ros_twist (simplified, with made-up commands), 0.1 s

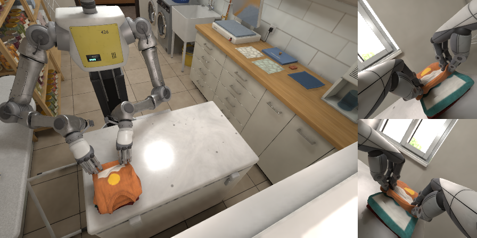R 659 -149 108, 44 17 -88, 87 17 46, 1, tips 17 40 134, 26 56 136, 6 58 138, -11 52 131. L 663 -41 107, 43 -17 -88, -87 17 -46, 0, tips 17 -43 134, 26 -56 136, 6 -55 137, -11 -51 131. Base. Camera 1081 -19 829, -58 33 -74, 41 91 9

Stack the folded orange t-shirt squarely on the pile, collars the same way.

right_twist: {linear: {x: -0.017, y: 0.001, z: -0.008}, angular: {x: 0.00, y: 0.00, z: 0.05}}
right_gripper: {position: 0.000}
right_thumb: {thumb_x: 0.000, thumb_y: 0.000, thumb_z: 0.000}
right_index: {index_x: 0.000, index_y: 0.000, index_z: 0.000}
right_middle: {middle_x: 0.000, middle_y: 0.000, middle_z: 0.000}
right_ring: {ring_x: 0.000, ring_y: 0.000, ring_z: 0.000}
left_twist: {linear: {x: -0.018, y: 0.005, z: -0.010}, angular: {x: 0.00, y: 0.00, z: 0.00}}
left_gripper: {position: 0.000}
left_thumb: {thumb_x: 0.000, thumb_y: 0.000, thumb_z: 0.000}
left_index: {index_x: 0.000, index_y: 0.000, index_z: 0.000}
left_middle: {middle_x: 0.000, middle_y: 0.000, middle_z: 0.000}
left_ring: {ring_x: 0.000, ring_y: 0.000, ring_z: 0.000}
cmd_vel: {linear: {x: 0.000, y: 0.000}, angular: {z: 0.00}}
